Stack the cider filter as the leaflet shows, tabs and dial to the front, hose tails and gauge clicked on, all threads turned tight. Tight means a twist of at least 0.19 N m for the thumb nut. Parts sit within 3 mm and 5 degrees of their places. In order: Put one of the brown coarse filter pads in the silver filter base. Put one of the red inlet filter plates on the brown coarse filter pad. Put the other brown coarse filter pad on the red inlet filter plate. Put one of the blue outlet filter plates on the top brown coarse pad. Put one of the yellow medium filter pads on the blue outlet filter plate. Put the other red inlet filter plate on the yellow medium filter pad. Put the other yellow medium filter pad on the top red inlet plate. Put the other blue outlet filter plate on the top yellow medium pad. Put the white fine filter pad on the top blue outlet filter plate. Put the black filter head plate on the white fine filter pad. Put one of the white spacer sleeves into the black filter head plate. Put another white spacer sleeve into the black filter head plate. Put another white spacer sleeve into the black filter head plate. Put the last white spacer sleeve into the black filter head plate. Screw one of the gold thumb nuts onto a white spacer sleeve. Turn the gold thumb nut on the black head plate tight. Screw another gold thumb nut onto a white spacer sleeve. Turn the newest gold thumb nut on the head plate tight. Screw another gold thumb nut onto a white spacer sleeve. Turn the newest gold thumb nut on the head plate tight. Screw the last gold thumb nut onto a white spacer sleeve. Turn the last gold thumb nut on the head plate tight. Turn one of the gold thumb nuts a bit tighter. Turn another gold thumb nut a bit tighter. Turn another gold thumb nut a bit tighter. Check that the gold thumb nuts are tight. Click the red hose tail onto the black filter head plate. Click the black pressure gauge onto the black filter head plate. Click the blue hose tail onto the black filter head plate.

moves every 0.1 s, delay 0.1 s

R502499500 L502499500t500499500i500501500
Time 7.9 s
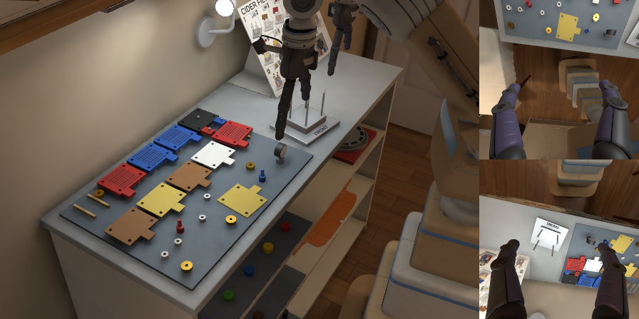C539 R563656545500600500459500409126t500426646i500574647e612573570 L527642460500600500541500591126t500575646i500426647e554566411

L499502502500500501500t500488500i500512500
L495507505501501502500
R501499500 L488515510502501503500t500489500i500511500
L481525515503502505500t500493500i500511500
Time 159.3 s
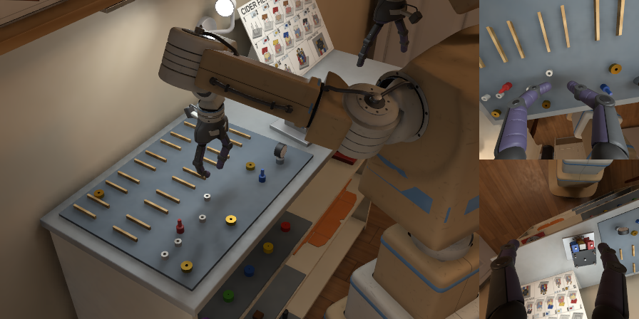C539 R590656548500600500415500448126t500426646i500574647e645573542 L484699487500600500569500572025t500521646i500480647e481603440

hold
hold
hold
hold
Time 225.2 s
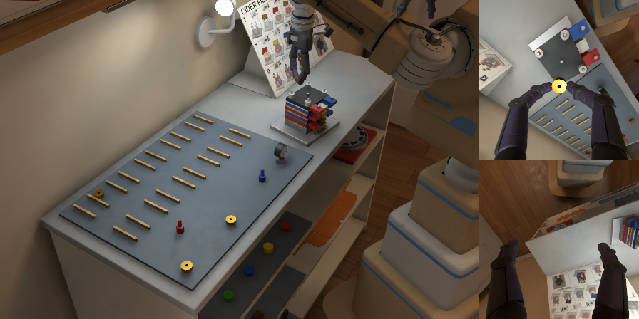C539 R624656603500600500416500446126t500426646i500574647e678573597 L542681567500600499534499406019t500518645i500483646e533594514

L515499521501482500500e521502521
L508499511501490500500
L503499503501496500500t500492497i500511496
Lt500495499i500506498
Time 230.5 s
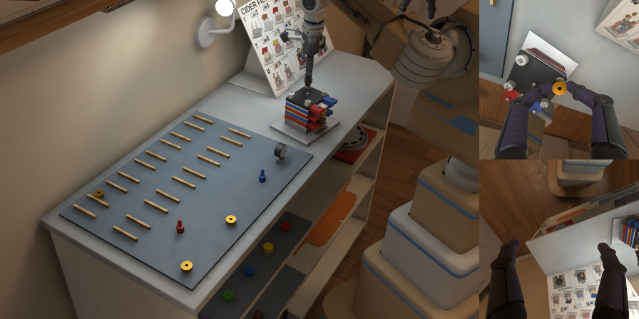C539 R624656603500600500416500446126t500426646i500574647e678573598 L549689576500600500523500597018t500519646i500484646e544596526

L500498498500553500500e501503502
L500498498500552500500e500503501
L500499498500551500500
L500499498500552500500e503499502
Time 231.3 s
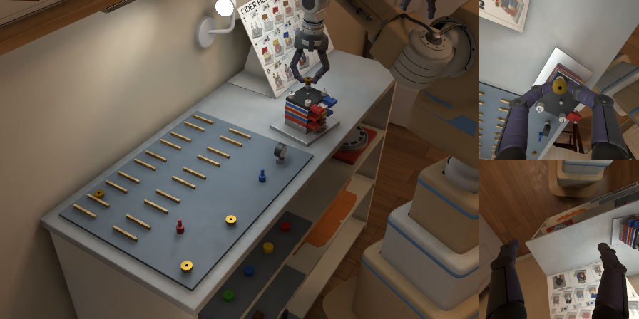C539 R624656603500600500416500446126t500426646i500574647e678573598 L549689577500600500598500479018t500519646i500484646e546594526

hold
hold
L500499498500500500500t500495498i500506498
Lt500499500i500501500
L501498498500498500500t500502500i500498500
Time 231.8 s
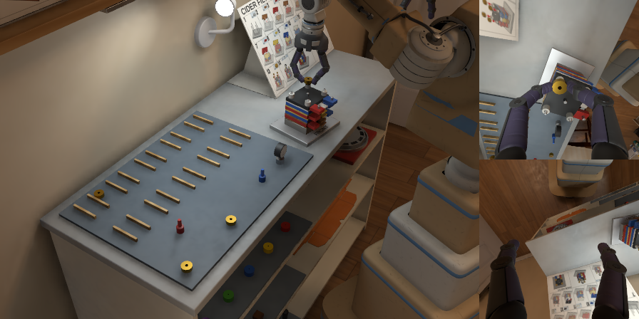C539 R624656603500600500416500446126t500426646i500574647e678573598 L549689577500600500595500469018t500519646i500484646e546593526

L502498499500492500500t500504500i500496500
L502498499500475500500
L502498499500457500500t500502500
L501499499500449501500
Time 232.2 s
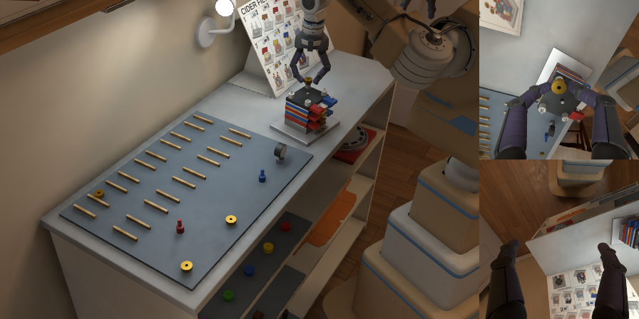C539 R624656603500600500416500446126t500426646i500574647e678573598 L549689577500600500599500486026t500522646i500480646e546594526

L501499499500447501500
L501499499500448500500i500499500
L500499498500448500500
L501499498500448500500i500498500
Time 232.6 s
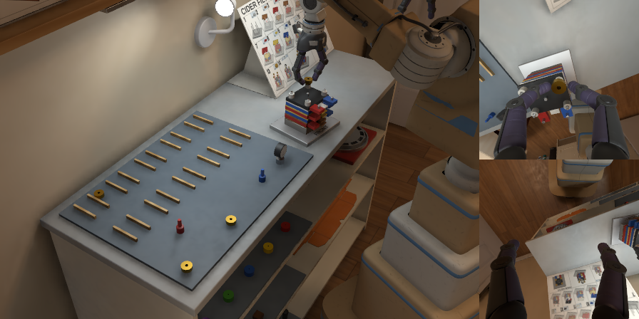C539 R624656603500600500416500446126t500426646i500574647e678573598 L549689577500600500580500561027t500523646i500479646e543598526

L501499499500447500500e500507502
L501499499500448500500t500501500
L501498499500447501500e502502502
L501499499500448500500e503499502
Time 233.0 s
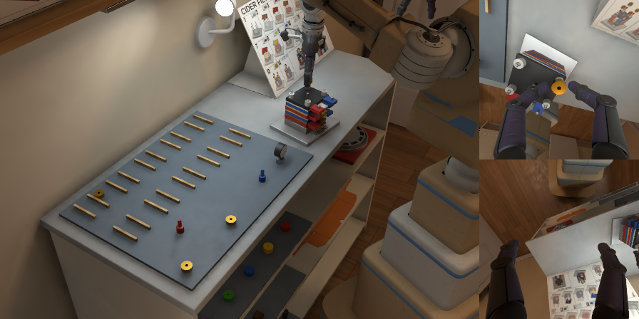C539 R624656603500600500416500446126t500426646i500574647e678573598 L549689577500600500513500599029t500523646i500478646e542602526

L501499498500447500500
L501498498500448500500e502501502
L501499499500447500500e503499502
L501499499500447500500e503499502
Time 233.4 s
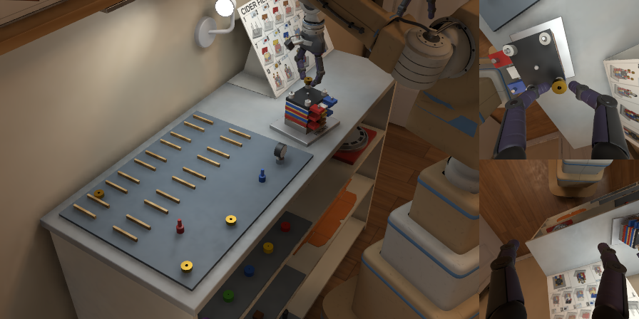C539 R624656603500600500416500446126t500426646i500574647e678573597 L549689577500600500438500579030t500524646i500477646e542601526

L501498499500447500500
L501498499500448500500e501503502
L501499498500447500500e502498501
L501499498500447500500
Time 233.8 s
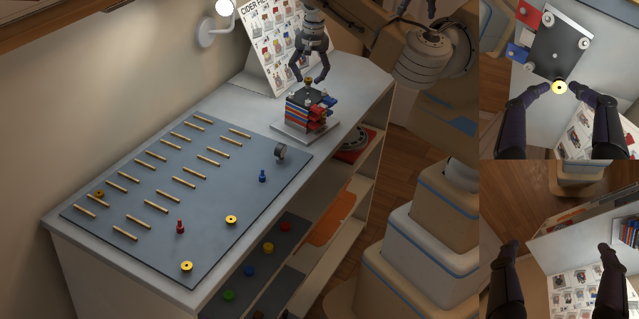C539 R624656603500600500416500446126t500426646i500574647e678573598 L549689577500600500400500501030t500524646i500477646e542601526

L501498499500447500500e502502502
L501499499500448500500e503500502
L501499499500447500500
L501498499500447500500e502501502
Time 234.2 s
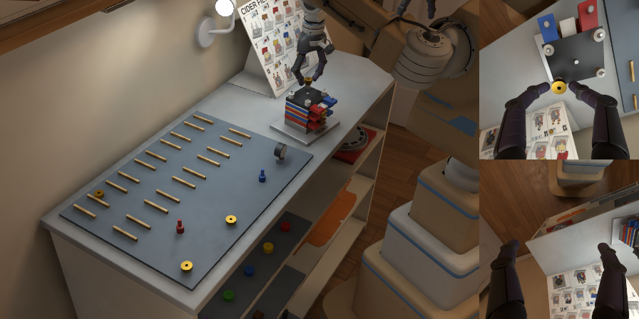C539 R624656603500600500416500446126t500426646i500574647e678573597 L549689577500600500422500437030t500524646i500477646e542601526

L500499498500451500500
L501499498500470500500
L501499498500489500500
L501498499
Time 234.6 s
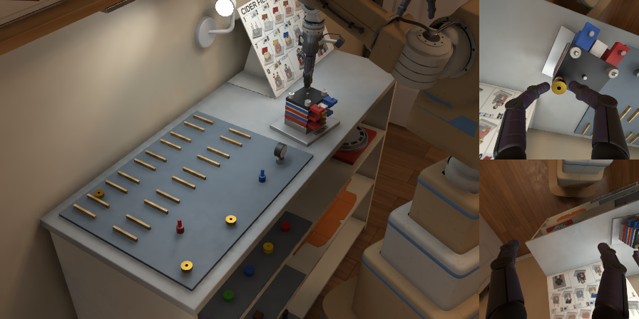C539 R624656603500600500416500446126t500426646i500574647e678573598 L549689577500600500478500402030t500524646i500477646e542602526

Lt500495500i500504500
hold
hold
Lt500495500i500504500
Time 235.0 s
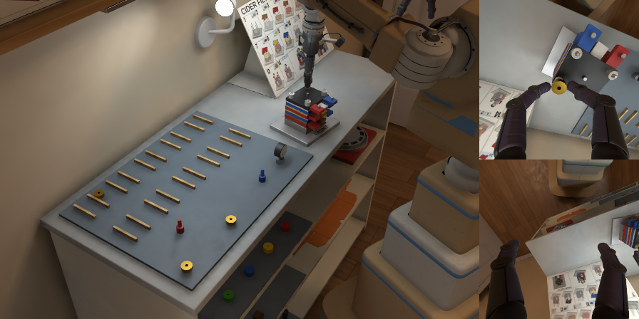C539 R624656603500600500416500446126t500426646i500574647e678573598 L549689577500600500478500402024t500520646i500480646e542602526

hold
Lt500499500i500499500
Lt500496498i500506498
Lt500491496i500513495
Lt500488495i500518493
L501499499500505500500
L501499499500514500500
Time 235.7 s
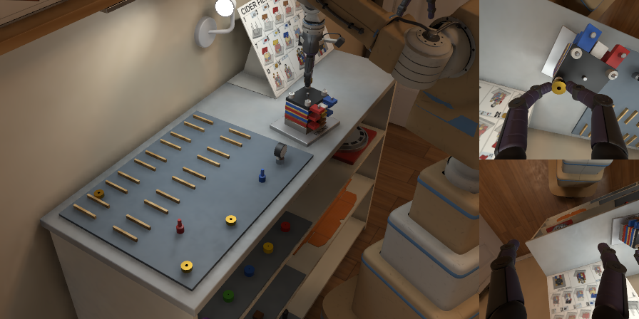C539 R624656603500600500416500446126t500426646i500574647e678573598 L549689577500600500477500403018t500517646i500483646e542602526

L501498499501530500500i500516494
L501498499501544500500e505490501
L501498499500551500500
L501498499500552501500
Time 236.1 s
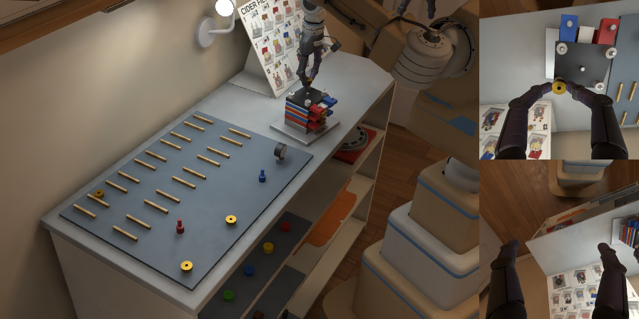C539 R624656603500600500416500446126t500426646i500574647e678573598 L549689577500600500433500426018t500517646i500483646e542600525

L501498499500553500500
L501498499500552500500
L501498499500552500500e504498502
L501498499500552500500
